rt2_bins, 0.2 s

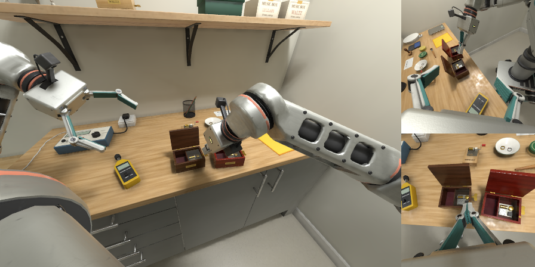R 497 186 103, 32 50 -80, 84 -54 0, 0. L 353 384 224, 37 -72 -58, -92 -18 -36, 144. Camera 166 41 417, 74 38 -56, 46 -89 0

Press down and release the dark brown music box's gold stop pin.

0 135 138 119 128 128 128 255 128 128 128 128 128 128 0
